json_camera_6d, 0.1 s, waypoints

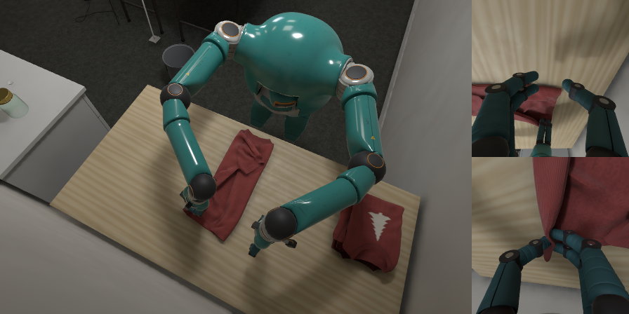R -152 164 928, -27 36 89, 75 66 -3, 0, tips 0 -7 143, 12 8 145, -12 8 145. L 65 246 823, -15 40 90, -45 79 -43, 37, tips 0 28 145, 12 -26 146, -12 -26 147. Base. Camera 950, 1 -44 -90
{"right": {"position": [-0.152, 0.164, 0.928], "rotation": [0.599, -0.662, 0.450, 0.752, 0.658, -0.033], "gripper": 0.000, "thumb": [0.000, -0.007, 0.143], "index": [0.012, 0.008, 0.145], "middle": [-0.012, 0.008, 0.145]}, "left": {"position": [0.065, 0.246, 0.823], "rotation": [0.882, 0.468, -0.058, -0.445, 0.786, -0.428], "gripper": 0.037, "thumb": [0.000, 0.028, 0.145], "index": [0.012, -0.026, 0.146], "middle": [-0.012, -0.026, 0.147]}, "base": [0.000, 0.000, 0.000]}

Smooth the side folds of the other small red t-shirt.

{"right": {"position": [-0.134, 0.176, 0.924], "rotation": [0.518, -0.714, 0.471, 0.743, 0.648, 0.166], "gripper": 0.001, "thumb": [0.000, -0.002, 0.141], "index": [0.012, 0.004, 0.144], "middle": [-0.012, 0.006, 0.143]}, "left": {"position": [0.064, 0.245, 0.823], "rotation": [0.882, 0.468, -0.058, -0.445, 0.786, -0.429], "gripper": 0.036, "thumb": [0.000, 0.027, 0.146], "index": [0.012, -0.026, 0.146], "middle": [-0.012, -0.026, 0.146]}, "base": [0.000, 0.000, 0.000]}
